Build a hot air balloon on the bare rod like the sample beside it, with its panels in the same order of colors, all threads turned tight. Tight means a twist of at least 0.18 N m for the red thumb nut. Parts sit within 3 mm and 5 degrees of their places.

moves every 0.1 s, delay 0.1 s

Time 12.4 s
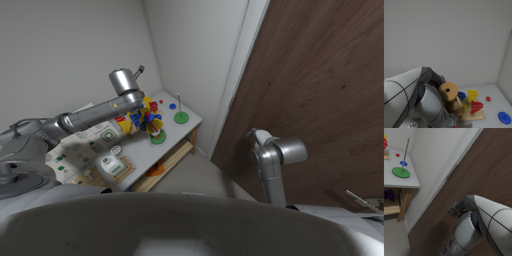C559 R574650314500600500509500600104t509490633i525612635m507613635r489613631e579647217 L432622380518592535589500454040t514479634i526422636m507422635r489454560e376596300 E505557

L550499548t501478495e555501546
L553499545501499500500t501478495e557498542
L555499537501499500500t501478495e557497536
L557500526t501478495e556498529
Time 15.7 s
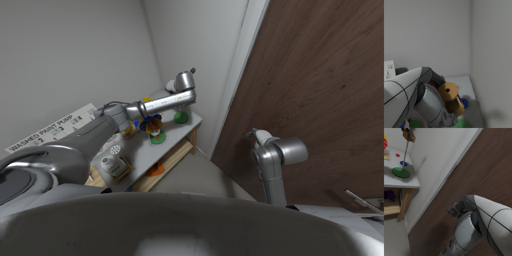C559 R574650314500600500509500600104t509490633i525612635m507613635r489613631e579647217 L480645406516591537591501458040t514479634i526422636m507422635r489454560e425605324 E505557

L500496499t501478495
Lt501478495
Lt501478495
Lt501478495
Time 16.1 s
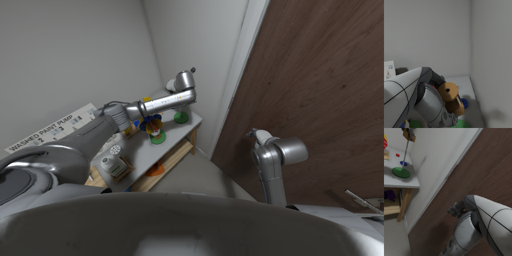C559 R574650314500600500509500600104t509490633i525612635m507613635r489613631e579647217 L480644406516591537591501458041t514479634i526422636m507422635r489454560e425604324 E505557

Lt501478495
L499497499t501478495
L499495498t501478495
L499496498t501478495
L499501499t501478495
L499504499t501478495
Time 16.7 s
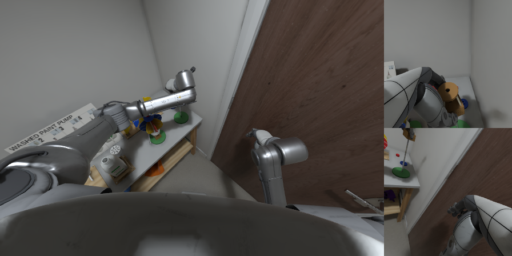C559 R574650314500600500509500600104t509490633i525612635m507613635r489613631e579647217 L480643406516591537591501458041t514479634i526422636m507422635r489454560e424604324 E505557

L500505499t501478495
L500505499t501478495
L500505499t501478495
L500505498t501478495
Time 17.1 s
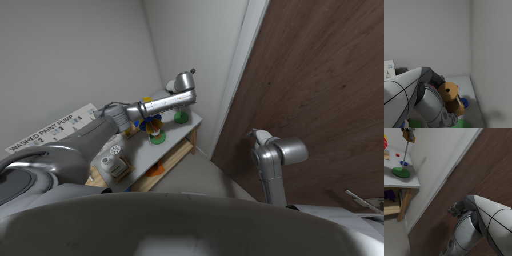C559 R574650314500600500509500600104t509490633i525612635m507613635r489613631e579647217 L480645406516591537591501458041t514479634i526422636m507422635r489454560e425605323 E505557

L500505498t501478495
L499505499t501478495
L499505499t501478495
L500505499t501478495
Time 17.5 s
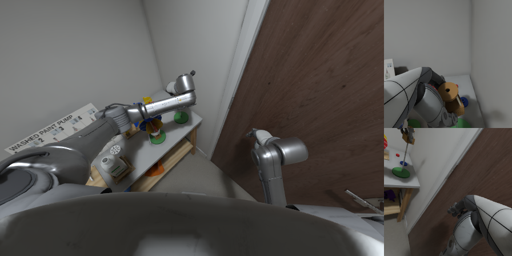C559 R574650314500600500509500600104t509490633i525612635m507613635r489613631e579647217 L480648406516591537591501458041t514479634i526422636m507422635r489454560e425606323 E505557

L500505499t501478495
L500505499t501478495
L499505498t501478495
L499505498t501478495
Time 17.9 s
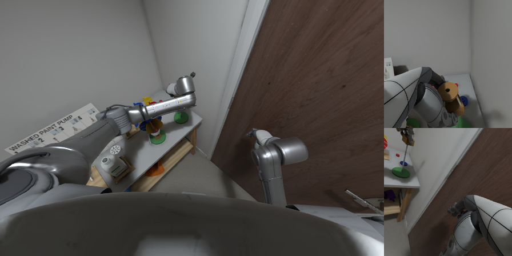C559 R574650314500600500509500600104t509490633i525612635m507613635r489613631e579647217 L480650406516591537591501458040t514479634i526422636m507422635r489454560e426607322 E505557

L499505499t501478495
L500505499t501478495
L500504499t501478495
L499504499t501478495
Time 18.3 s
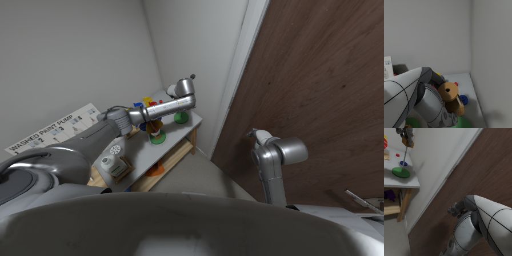C559 R574650314500600500509500600104t509490633i525612635m507613635r489613631e579647217 L480653406516591537591501458040t514479634i526422636m507422635r489454560e426608321 E505557

L499505499t501479495e501499501
L500505499t501479495
L500504499t501478495
L500505498t501478495
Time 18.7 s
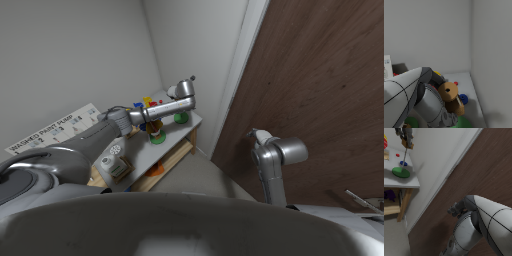C559 R574650314500600500509500600104t509490633i525612635m507613635r489613631e579647217 L480655406516591537591501458041t514479634i526422636m507422635r489454560e426608321 E505557

L499505498t501478495
L499505499t501478495
L500505499t501478495
L500503499t501478495
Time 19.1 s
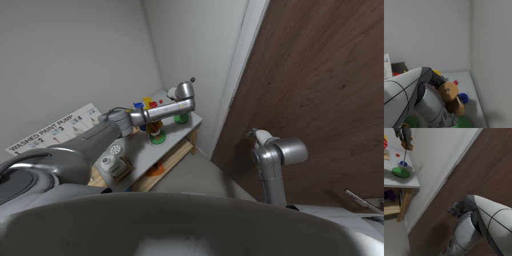C559 R574650314500600500509500600104t509490633i525612635m507613635r489613631e579647217 L480658406516591537591501458041t514479634i526422636m507422635r489454560e426609321 E505557

Lt501478495
Lt501478495
Lt501478495
Lt501478495
Lt501478495
Lt501478495
L499499498t501478495
Lt501478495
Lt501478495
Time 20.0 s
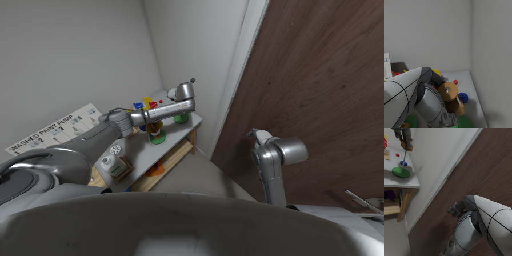C559 R574650314500600500509500600104t509490633i525612635m507613635r489613631e579647217 L480659406516591537591501458041t514479634i526422636m507422635r489454560e427610320 E505557

L499499499t501478495
Lt501478495
L499503499t501478495
L500513499t501478495
L500525499t501479495
L500537499t501479495m499511496e510510494
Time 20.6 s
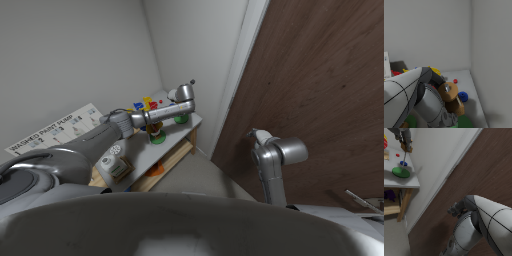C559 R574650314500600500509500600104t509490633i525612635m507613635r489613631e579647217 L480662406516591537591501458041t514479634i526422636m507422635r489454560e427611320 E505557

L499545499t501478495e513511493
L500550498t501478495e518512492
L500550498t501478496m500511497e522512491
L500550498t501478496e526512491
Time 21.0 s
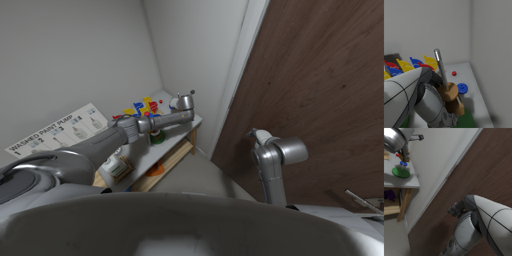C559 R574650314500600500509500600104t509490633i525612635m507613635r489613631e579647217 L480679406516592537591501458040t514479634i526422636m506422635r489454560e432615317 E505557

L500547499t501478496e528511492
L500539499t501478495e528508493
L500529499t501478495e526505494
L500520499t501478495e521503496
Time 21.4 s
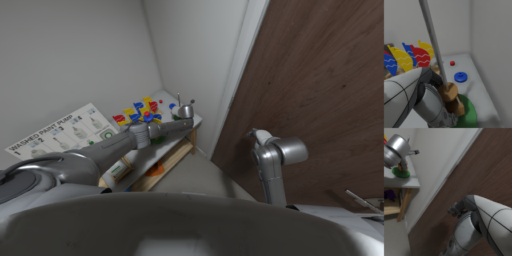C559 R574650314500600500509500600104t509490633i525612635m507613635r489613631e579647217 L480700406516591537591501458041t514479634i526422636m507422635r489454560e443620313 E505557

L499513499t501478495e516502497
Lt501478495
Lt501478495
Lt501478495
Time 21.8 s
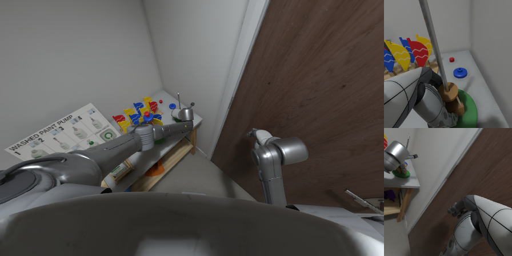C559 R574650314500600500509500600104t509490633i525612635m507613635r489613631e579647217 L480704406516591537591501458041t514479634i526422636m507422635r489454560e448621312 E505557

Lt501478495
Lt501487498i499507499m500507498
L500498498t500498500i500501500m500501500
Lt500501500i500499500m500499500
L499497498
L498493496t500501500i500499500m500499500
L497487494
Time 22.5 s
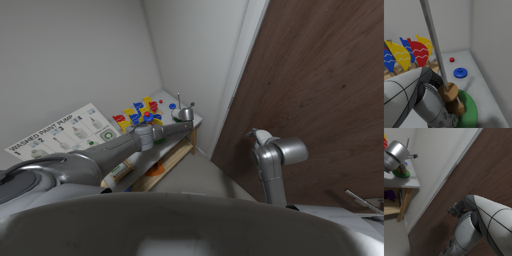C559 R574650314500600500509500600104t509490633i525612635m507613635r489613631e579647217 L480704406516591537591501458044t513481634i526420636m507420636r489454560e448621312 E505557

L496480491t499504500i500496500m500496500
L495472488t499506500i500492500m500493500r500502504
L493467486t499508500i500490500m500490500r500503507e466497501
L493465485t499509500i500489500m500489500r500503507e468495501
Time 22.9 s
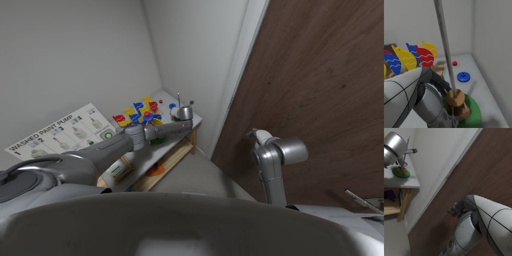C559 R574650314500600500509500600104t509490633i525612635m507613635r489613631e579647217 L479697403516591537591501458051t513484634i526416636m507416636r489454561e438621312 E505557

L492462487500502500500t498510499i500489499m500489499r500501506e468493501
L488455492500505500500t499509499i500491499m500491499r500500505e464488502
L482448500500508500500m500494500e460481506
L477444510499511500500e459474509
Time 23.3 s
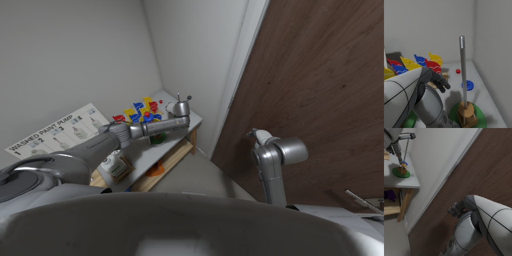C559 R574650314500600500509500600104t509490633i525612635m507613635r489613631e579647217 L474678398518591537589501454078t511496634i526402635m507402635r489457570e423618312 E505557

L472446516499512500500e458471508
L466454513500513500500e455471503
L458464504500514500500e448472493
L447473491499515500500e438472480
